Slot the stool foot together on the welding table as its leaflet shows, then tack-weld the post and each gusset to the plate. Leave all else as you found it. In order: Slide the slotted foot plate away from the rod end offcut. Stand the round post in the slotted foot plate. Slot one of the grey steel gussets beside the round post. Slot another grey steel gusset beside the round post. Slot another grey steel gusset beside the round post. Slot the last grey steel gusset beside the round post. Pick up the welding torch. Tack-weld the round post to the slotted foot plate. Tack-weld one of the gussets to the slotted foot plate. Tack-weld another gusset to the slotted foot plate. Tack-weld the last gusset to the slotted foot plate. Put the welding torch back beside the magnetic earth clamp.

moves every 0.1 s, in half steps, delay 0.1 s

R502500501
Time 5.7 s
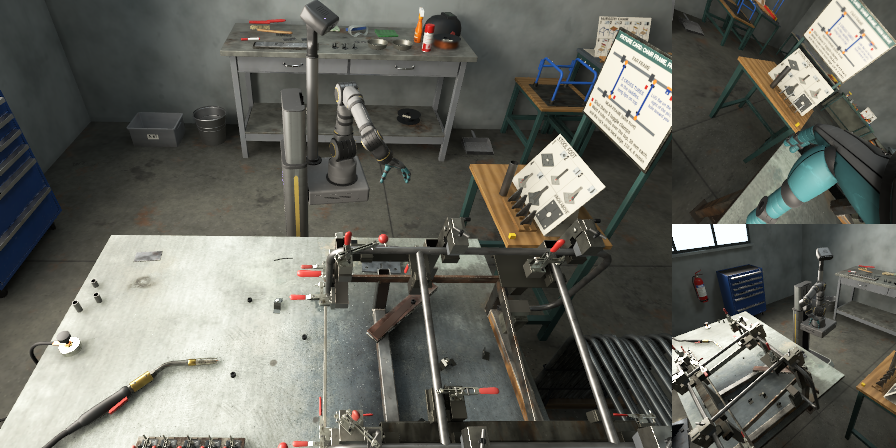C541 R559733585500600500599500516081t513490603i518589604m503590605e511676652

R502496501
R502486501e500486500
R502472501e500470500
R502456501e500454500
R502442501e500448500
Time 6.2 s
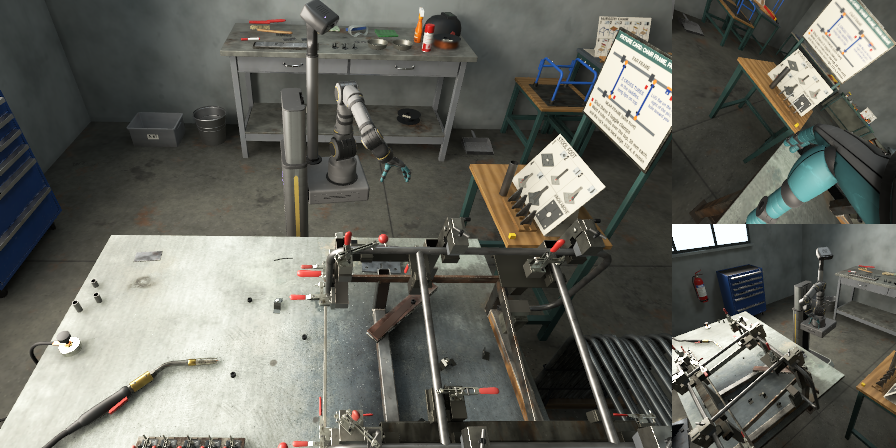C541 R559731585500600500599500516081t513490603i518589604m503590605e511674652

R502434499e500446500
R502438499e500446500
R502442501e500446500
R502446501e500446500
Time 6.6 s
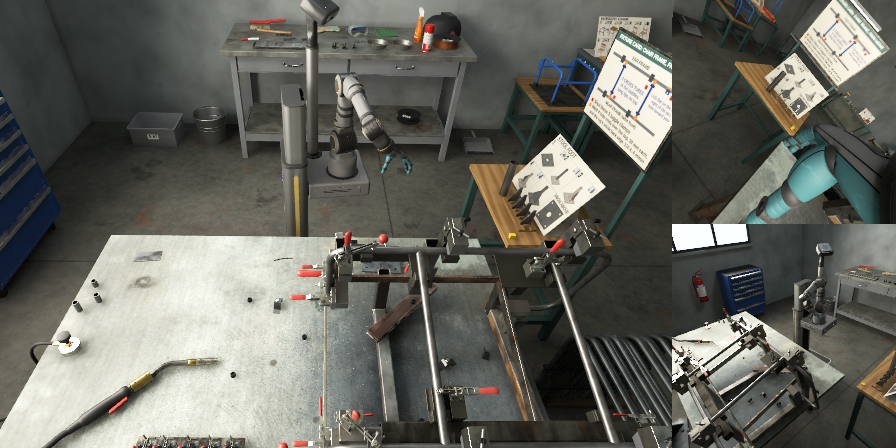C541 R559721585500600500599500515081t513490603i518589604m503590605e511665652

R502444501e500446500
R500446500e500446500
R500446500e500446500
R502446501e500446500
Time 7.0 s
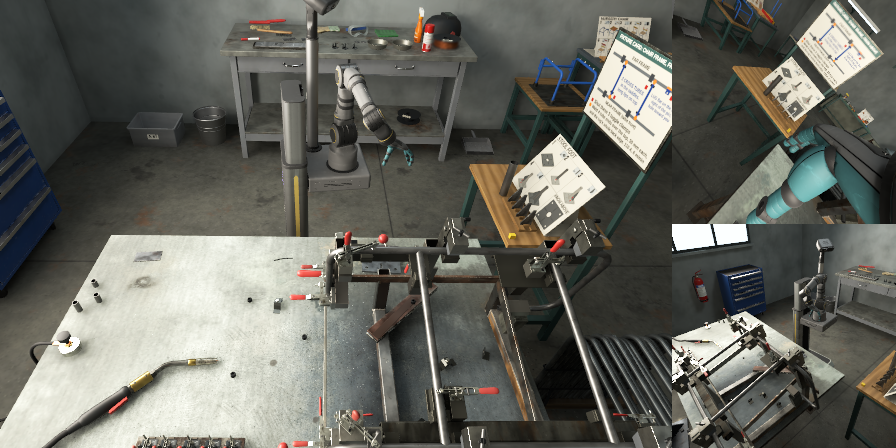C541 R559712585500600500599500516081t513490603i518589604m503590605e511656652

R502446501e500446500
R502446499e500446500
R502446499e500446500
R502452499e501446498
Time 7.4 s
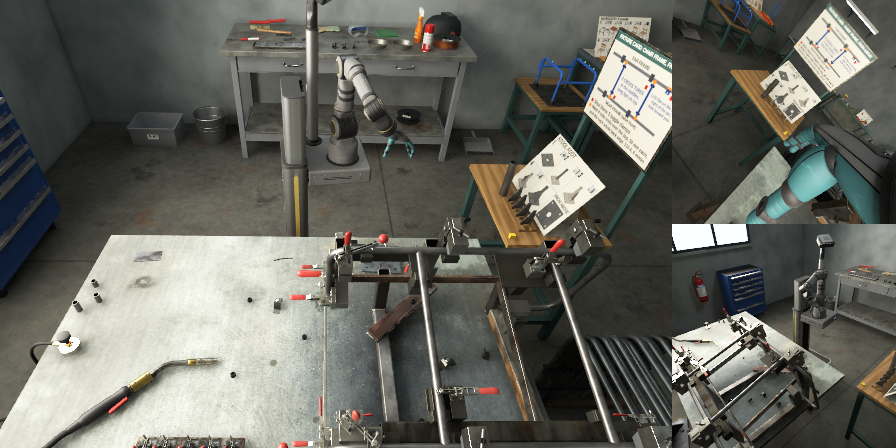C541 R559703585500600500599500516081t513490603i518589604m503590605e511648652

R502464501e501450498
R502480501
hold
hold
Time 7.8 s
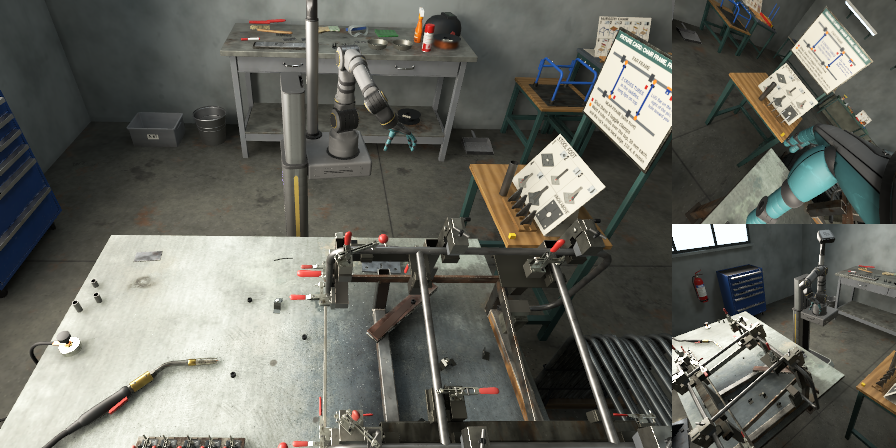C541 R559696585500600500599500516081t513490603i518589604m503590605e511639652

hold
hold
B501501497
B503501491
B505502485
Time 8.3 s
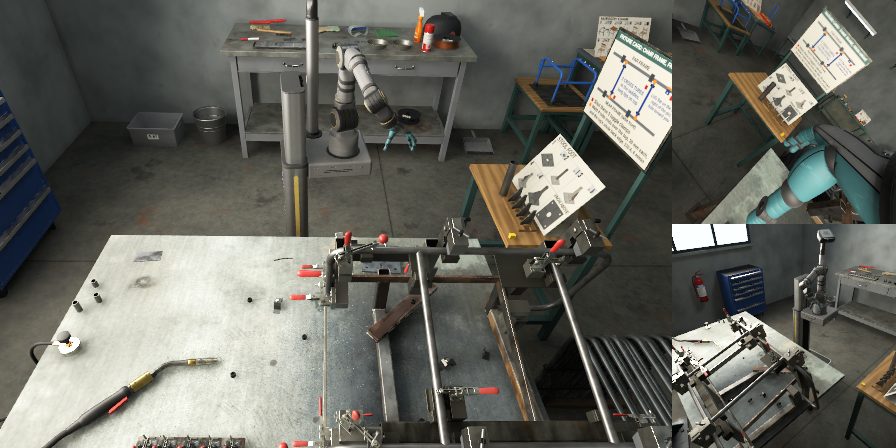C541 R559696585500600500599500515081t513490603i518589604m503590605e512639652

B507503478
B509505472
B512505466
B514506460
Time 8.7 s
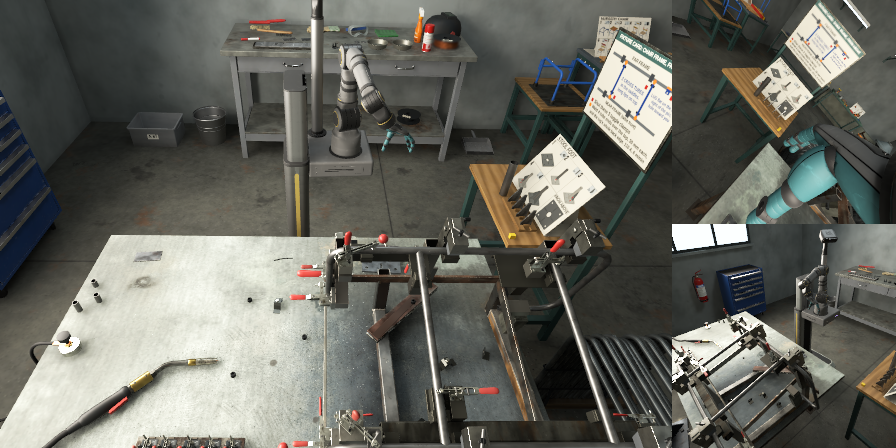C541 R557696582500600500600500508081t513490603i518589604m503590605e514639653

B515507454
B517508449
B519508443
B521508438
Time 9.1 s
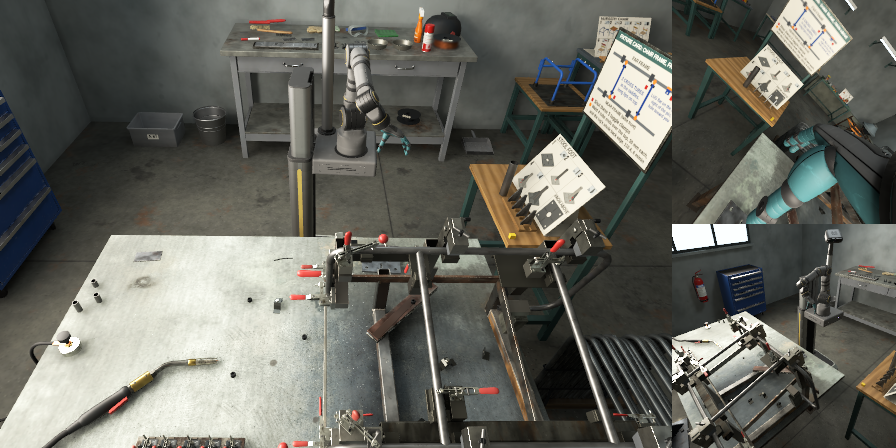C541 R552696578500600500600500494081t513490603i518589604m503590605e520639654

B522509434
B524510431
B525511427
B526511424
